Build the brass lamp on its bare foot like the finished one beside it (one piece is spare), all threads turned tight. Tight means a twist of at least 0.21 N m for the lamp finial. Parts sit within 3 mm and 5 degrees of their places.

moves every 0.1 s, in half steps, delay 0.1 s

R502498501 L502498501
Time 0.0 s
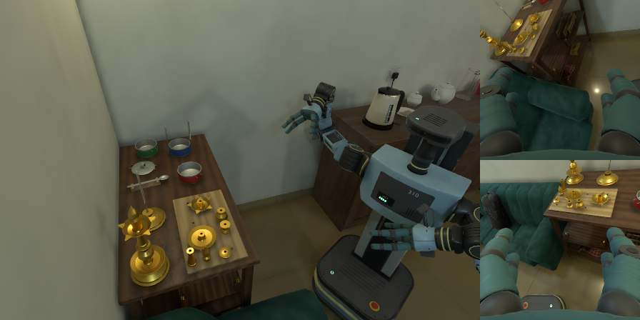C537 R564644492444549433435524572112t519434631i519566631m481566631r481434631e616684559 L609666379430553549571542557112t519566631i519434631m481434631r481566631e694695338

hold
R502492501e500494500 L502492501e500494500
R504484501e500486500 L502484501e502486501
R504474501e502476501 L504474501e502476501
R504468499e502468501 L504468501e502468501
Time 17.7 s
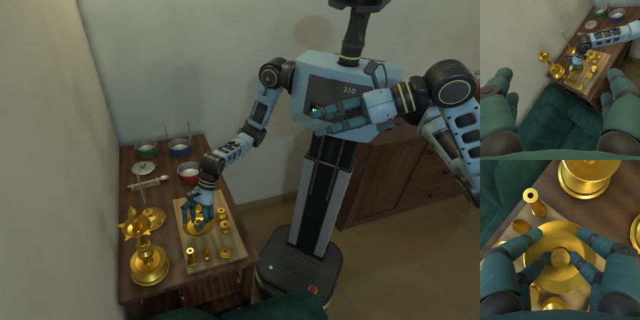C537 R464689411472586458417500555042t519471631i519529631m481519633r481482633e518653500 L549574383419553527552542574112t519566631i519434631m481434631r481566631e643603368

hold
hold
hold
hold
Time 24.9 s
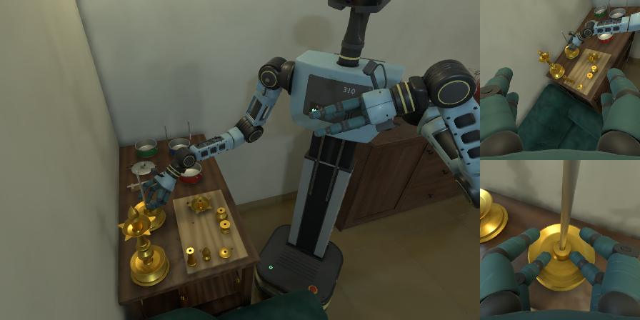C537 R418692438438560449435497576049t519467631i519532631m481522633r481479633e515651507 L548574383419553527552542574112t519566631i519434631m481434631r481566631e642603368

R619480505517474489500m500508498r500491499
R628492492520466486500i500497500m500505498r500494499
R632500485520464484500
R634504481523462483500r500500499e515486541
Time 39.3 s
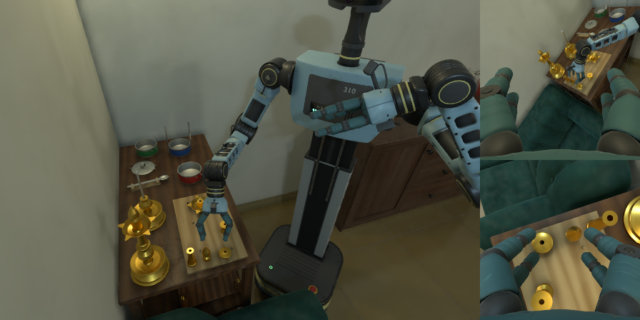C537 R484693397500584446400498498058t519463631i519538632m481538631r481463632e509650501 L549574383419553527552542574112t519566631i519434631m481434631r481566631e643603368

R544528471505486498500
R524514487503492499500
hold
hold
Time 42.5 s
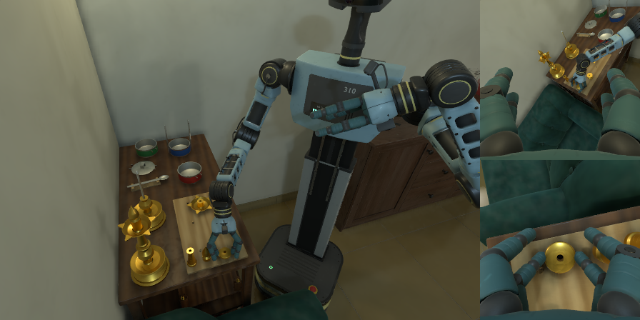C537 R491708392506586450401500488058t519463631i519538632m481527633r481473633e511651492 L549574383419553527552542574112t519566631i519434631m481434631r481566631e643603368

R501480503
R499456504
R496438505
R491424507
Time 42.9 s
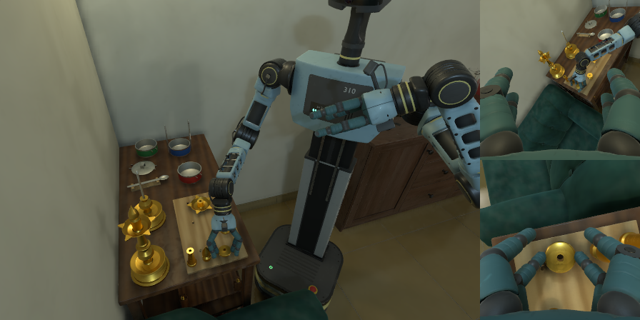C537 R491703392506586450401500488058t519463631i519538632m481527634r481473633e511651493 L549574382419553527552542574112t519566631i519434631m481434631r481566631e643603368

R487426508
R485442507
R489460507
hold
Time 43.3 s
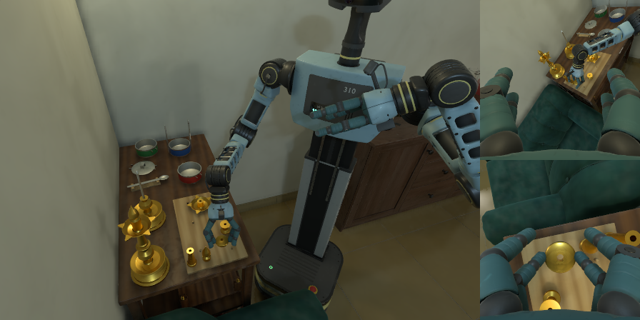C537 R488691393506586449401500488058t519463631i519538632m481527634r481473633e508650494 L549574383419553527552542574112t519566631i519434631m481434631r481566631e643603368

R499490504
hold
hold
hold
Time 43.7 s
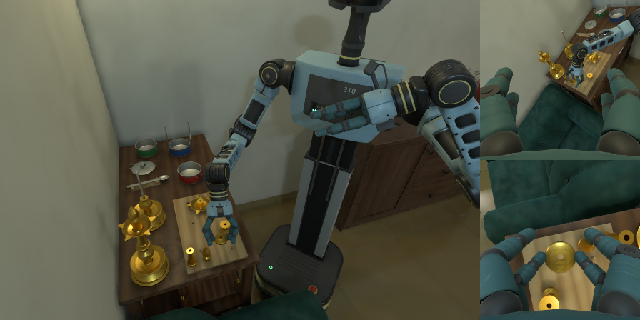C537 R488690394506586449401500488058t519463631i519538632m481527634r481473633e507650495 L549574383419553527552542574112t519566631i519434631m481434631r481566631e643603368

R491492507500504500500
R480484514500508500500
R460468529500516500500
R444454540500524500500e481492525
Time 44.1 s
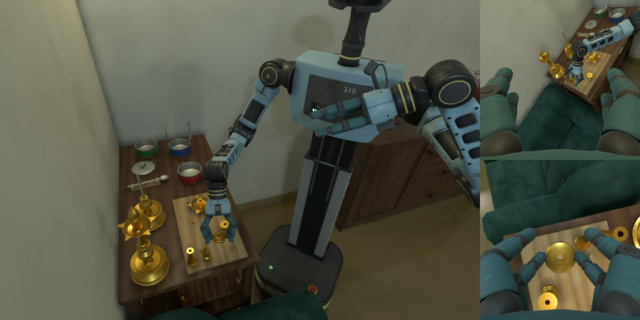C537 R485688395504586449400500491058t519463631i519538632m481527634r481473633e507649495 L549574382419553527552542574112t519566631i519434631m481434631r481566631e643603368

R425440550500530500500
R416434558500534500500
R411430560500536500500
R409428561500536500500
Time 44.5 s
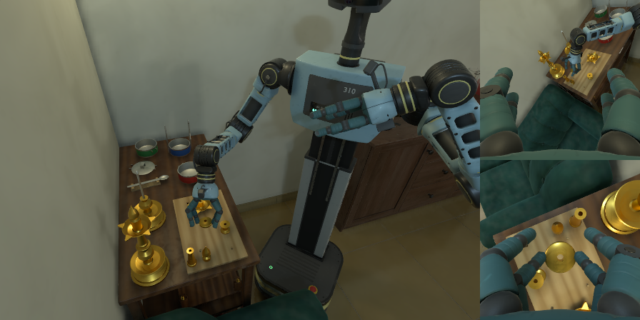C537 R472678404495586449401500510058t519463631i519538632m481527634r481473633e503648501 L549574383419553527552542574112t519566631i519434631m481434631r481566631e643603368

R409428561500536500500
R411428562502538501500
R411428562502538501500
R411428562502538501500
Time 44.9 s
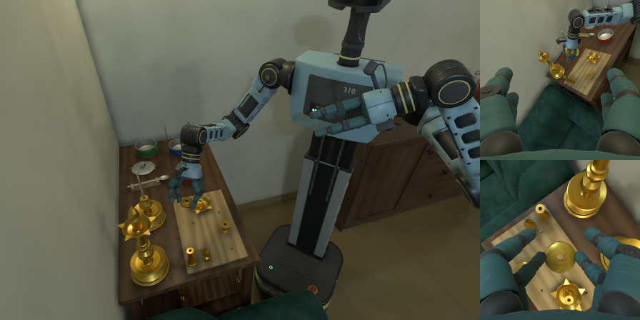C537 R455665415484586452405501532058t519463631i519538632m481527634r481473633e500645504 L549574383419553527552542574112t519566631i519434631m481434631r481566631e642603368

R409428561500536500500
R408430563500538500500
R408432563502538501500
R407436565502540501500
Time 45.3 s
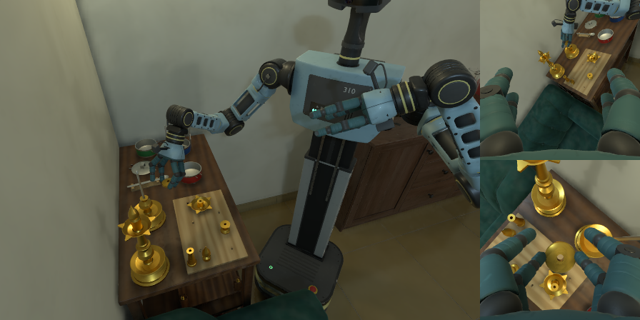C537 R438653426474586456415501553058t519463631i519538632m481527634r481473633e494642505 L549574383419553527552542574112t519566631i519434631m481434631r481566631e642603368

R411446562501538503500e463468498
R418458558501536503500e468470501
R437474546501528503500
R457484532500520500500
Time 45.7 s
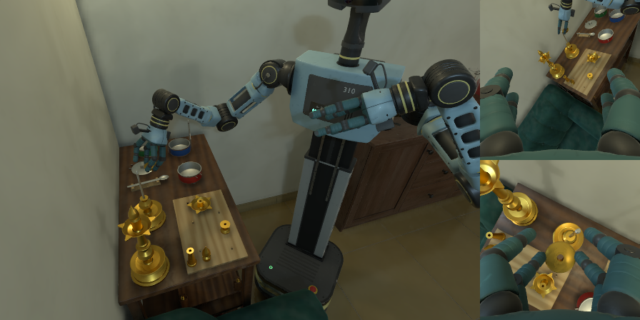C537 R421644438464586465431500572058t519463631i519538632m481527634r481473633e487635504 L548574383419553527552542574112t519566631i519434631m481434631r481566631e643603368

R480492516500512500500
hold
R501498503
hold
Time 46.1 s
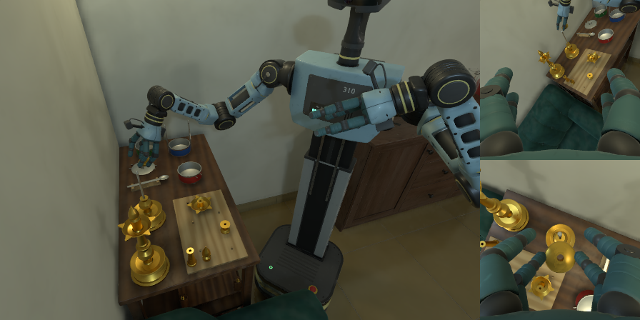C537 R418643440462586467435500576058t519463631i519538632m481527634r481473633e486635504 L548574383419553527552542574112t519566631i519434631m481434631r481566631e643603368

hold
hold
hold
R506496500
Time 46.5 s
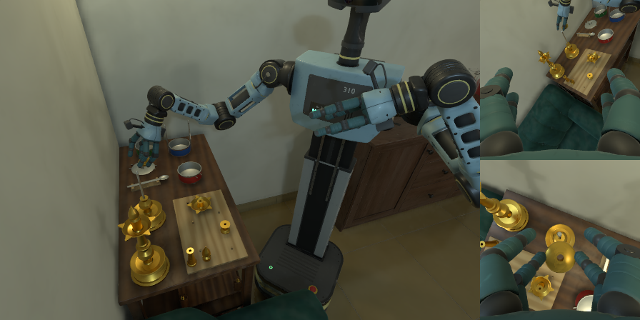C537 R418643440462586467435500576058t519463631i519538632m481527634r481473633e486635504 L548574383419553527552542574112t519566631i519434631m481434631r481566631e643603368

hold
hold
hold
R494498494
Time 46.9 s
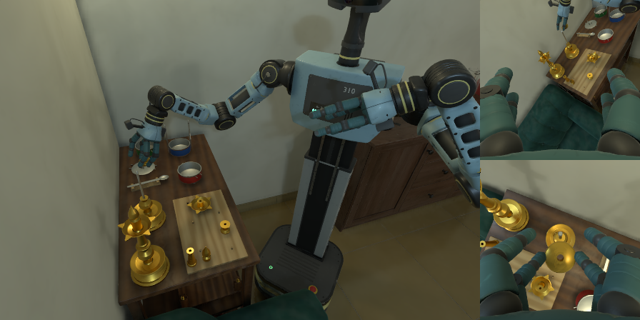C537 R418643440462586467435500576058t519463631i519538632m481527634r481473633e486635504 L548574383419553527552542574112t519566631i519434631m481434631r481566631e643603368

R483500483501500503500
R470504471503500503500
R467508467
R474510476
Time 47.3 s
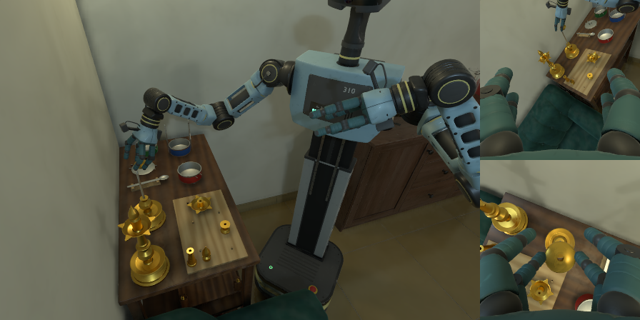C537 R414644437461586468435499576058t519463631i519538632m481527634r481473633e484633502 L548574383419553527552542574112t519566631i519434631m481434631r481566631e643603368

R489514490
R501516498
R504518501
R504524501
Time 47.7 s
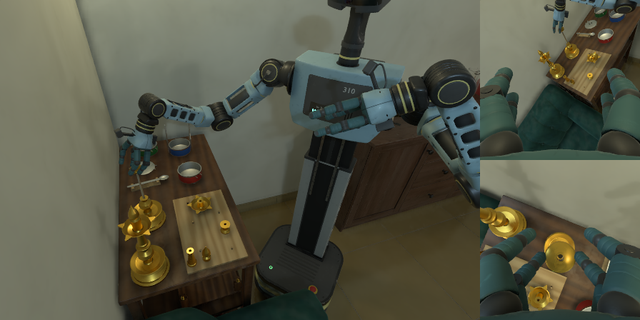C537 R411647434461586468435498576058t519463631i519538632m481527634r481473633e483632499 L548574383419553527552542574112t519566631i519434631m481434631r481566631e643603368

R504536501
R504558501
R504578501499500504500
R505584504491500514500
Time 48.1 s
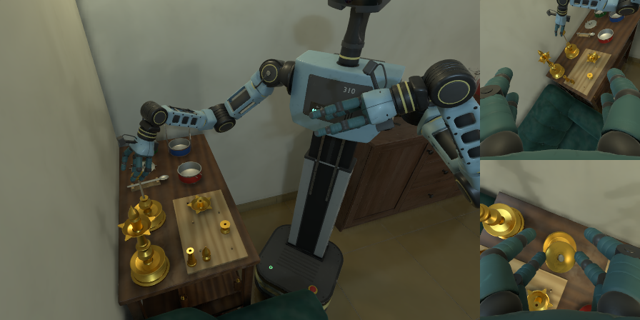C537 R411655434461586468435498576058t519463631i519538632m481527634r481473633e486635500 L548574383419553527552542574112t519566631i519434631m481434631r481566631e643603368

R509578505481500525500
R513568506474500533500e571546550
R512562508471500534500
R510554508474500531500
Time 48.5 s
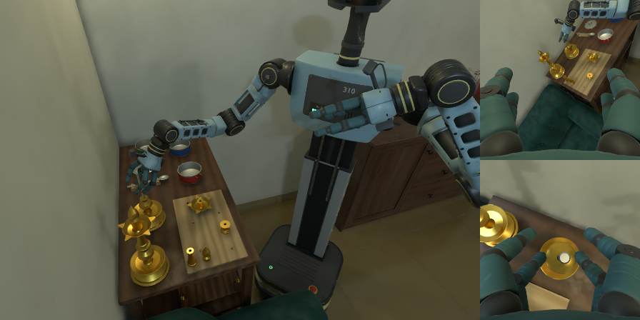C537 R412669435449575459435497576058t519463631i519538632m481528634r481474633e495642506 L548574383419553527552542574112t519566631i519434631m481434631r481566631e643603368

R509546505478500526500
R507534505485500520500
R505524504489500513500
hold
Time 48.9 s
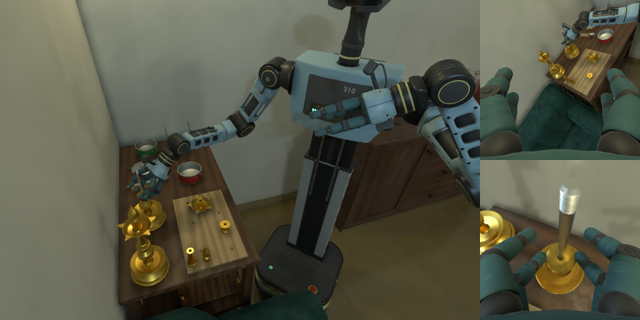C537 R413677435438561450435497576058t519463631i519538632m481528634r481474633e506647511 L549574383419553527552542574112t519566631i519434631m481434631r481566631e643603368

R504504501499500504500
hold
hold
hold
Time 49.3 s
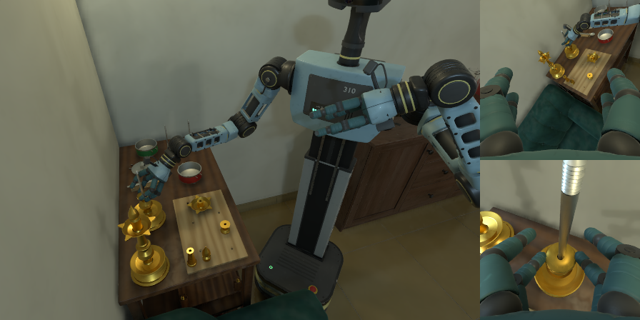C537 R413678435437559449435496576058t519463631i519538632m481528634r481474633e508648511 L549574383419553527552542574112t519566631i519434631m481434631r481566631e643603368

Rm500494499r500506499
R501500503m500501500r500501500
Rt500498500i500502500m500502500r500498500
Rt500496500i500504500m500504500r500496500
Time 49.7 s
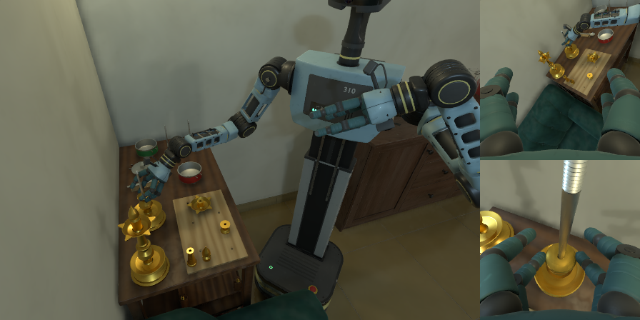C537 R413678435437559449435496576058t519463631i519538632m481529634r481473633e508648511 L549574383419553527552542574112t519566631i519434631m481434631r481566631e643603368

Rt500499500i500501500
Rt500503500i500497500m500503499r500496499
Rm500509498r500490499
Rm500506498r500493499
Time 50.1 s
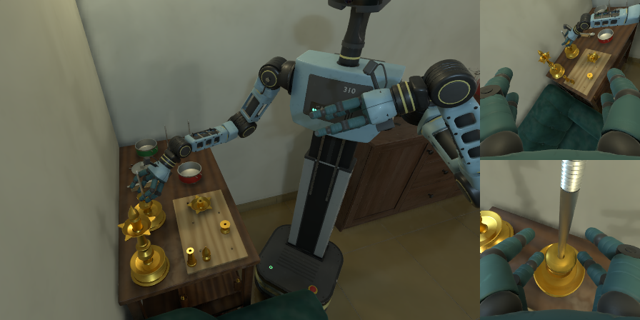C537 R413679435437559450435496576059t519463631i519538632m481533633r481469633e508648511 L549574383419553527552542574112t519566631i519434631m481434631r481566631e643603368

R507494505m500503499r500496499
R513486511m500500499
R531472521m500499499
R549456536
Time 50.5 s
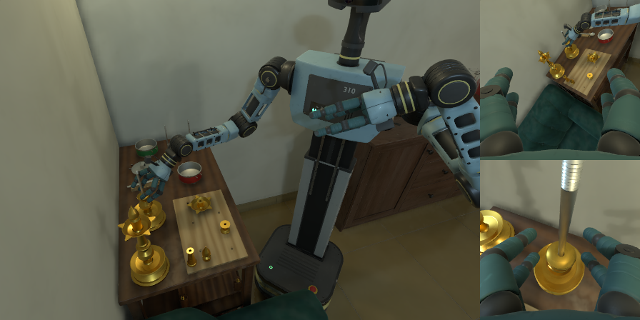C537 R414677436437559450435496576056t519464631i519536632m481537632r481463632e508648512 L548574383419553527552542574112t519566631i519434631m481434631r481566631e643603368

R570444537503498497500r500500499
R586436528508494490500
R590446497514488484500e500490530
R583464463521482477500
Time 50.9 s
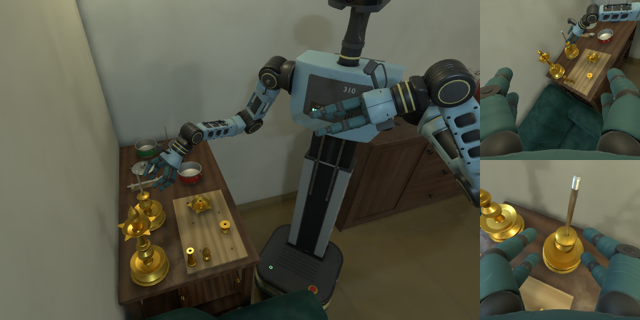C537 R427667442440562450434496575056t519464631i519536632m481536631r481464631e515648519 L549574383419553527552542574112t519566631i519434631m481434631r481566631e643603368

R571488429526478473500
R557504408527476471500
R553518396524476474500
R553528389520476479500
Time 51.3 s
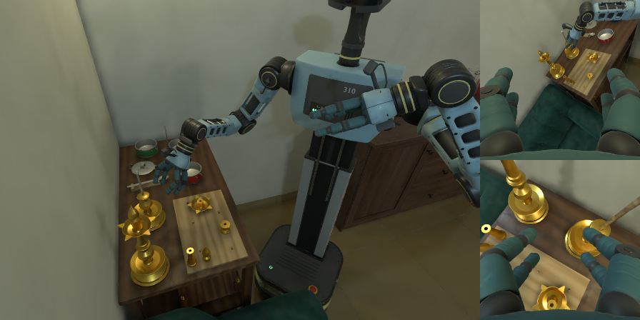C537 R440667426459579455423497564056t519464631i519536632m481536631r481464631e504646512 L548574383419553527552542574112t519566631i519434631m481434631r481566631e642603368

R556536388514476484500
R558540389510476489500
R557544391505478491500
R557548391501480496500
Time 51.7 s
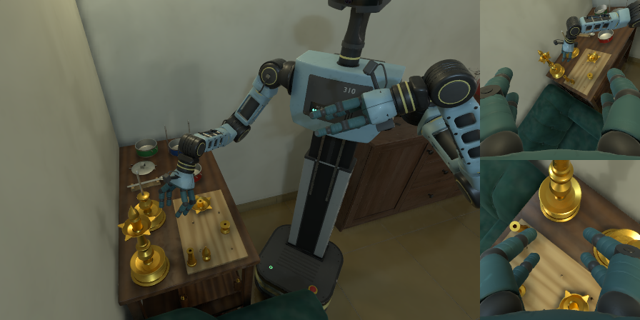C537 R449673409471585457415499553056t519464631i519536632m481536631r481464631e500646500 L549574383419553527552542574112t519566631i519434631m481434631r481566631e642603368

R555550396496480499500
R551548403496482501500
R542540421495486502500
R532528443495490502500
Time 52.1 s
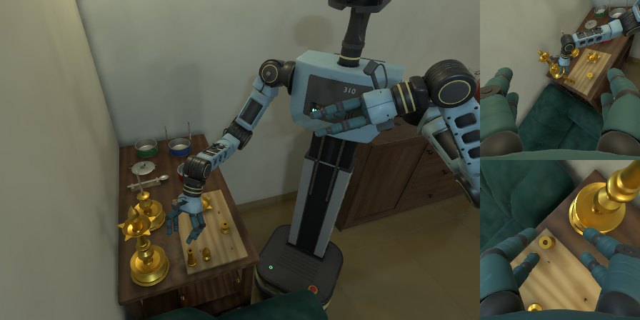C537 R458682390477586454410500543056t519464631i519536632m481536631r481464631e502646486 L549574383419553527552542574112t519566631i519434631m481434631r481566631e642603368

R520516467
hold
R503502497
hold
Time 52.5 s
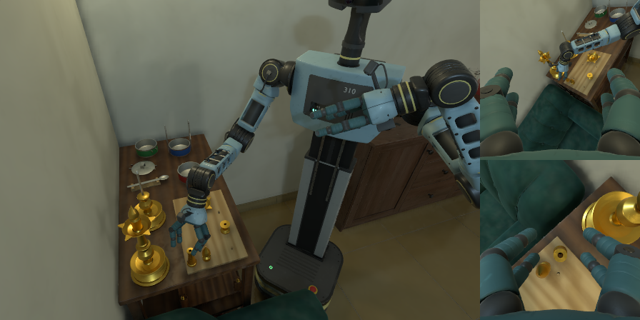C537 R461685384478585451408500540056t519464631i519536632m481536631r481464631e504646481 L549574383419553527552542574112t519566631i519434631m481434631r481566631e643603368

hold
hold
hold
hold
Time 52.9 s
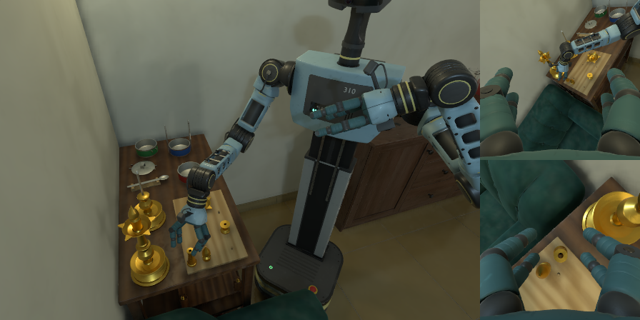C537 R461686384478585451408500540056t519464631i519536632m481536631r481464631e504646481 L549574383419553527552542574112t519566631i519434631m481434631r481566631e643603368

R499498502
hold
hold
R499510502t500505500i500495500m500495500r500505501
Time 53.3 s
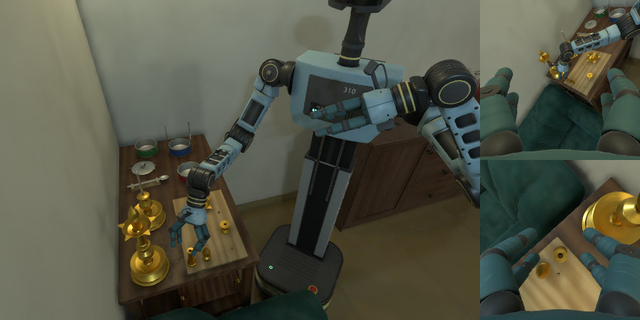C537 R461686384478585451408500540056t519464631i519536632m481536631r481464631e504646481 L549574383419553527552542574112t519566631i519434631m481434631r481566631e643603368

R499522504r500505501
R501538504t500505500i500495500m500495500r500505500
R501546503t500505500i500494500m500495500r500505500e500500500
R502540501m500495500r500505500
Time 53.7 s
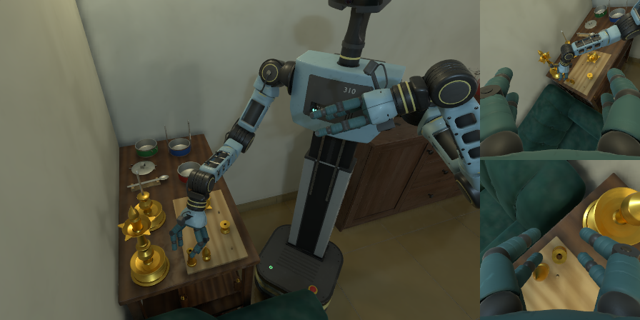C537 R461690384478585451408500540046t519469631i519532632m481532631r481468631e504647481 L549574383419553527552542574112t519566631i519434631m481434631r481566631e643603368

R499528502t500508498i500488497m500489498r500512498
R501516503t500501500i500498500m500497500r500502500
R501506503i500501500
hold
